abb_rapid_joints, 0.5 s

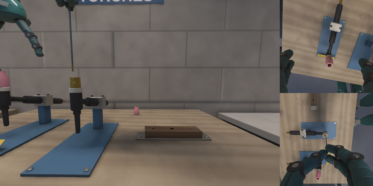R joints 155 26 -87 59 -52 102 76, 451 96 333, 0 -1 -100, -99 12 0, 0, tips 0 -6 145, 12 6 147, -12 4 146. L joints 127 70 -76 68 -77 109 -61, 582 314 257, 0 0 -100, 0 -100 0, 126, tips 0 75 145, 12 -74 147, -12 -74 147. Torso joints 392. Base. Camera 187 -14 162, 98 -15 -9, -15 -99 0
T_ROB_R: MoveAbsJ [154.8,25.5,-87.0,59.0,-51.7,102.4,75.9], vmax, fine, tool0;
T_ROB_R: g_MoveTo 0.0;
T_ROB_R: Set_thumb [0.0,-6.5,145.4];
T_ROB_R: Set_index [11.5,6.1,146.6];
T_ROB_R: Set_middle [-11.5,4.3,146.0];
T_ROB_L: MoveAbsJ [127.3,70.3,-75.9,68.1,-76.6,108.6,-61.3], vmax, fine, tool0;
T_ROB_L: g_MoveTo 126.1;
T_ROB_L: Set_thumb [0.0,75.1,145.4];
T_ROB_L: Set_index [11.5,-74.1,146.5];
T_ROB_L: Set_middle [-11.5,-74.1,146.5];
Set_torso [391.9];
Set_base [0.0,0.0,0.0];

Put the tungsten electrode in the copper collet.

T_ROB_R: MoveAbsJ [153.8,25.7,-87.3,59.7,-52.3,101.4,75.8], vmax, fine, tool0;
T_ROB_R: Set_thumb [0.0,-4.6,144.7];
T_ROB_R: Set_index [11.5,3.7,146.0];
T_ROB_R: Set_middle [-11.5,3.2,145.6];
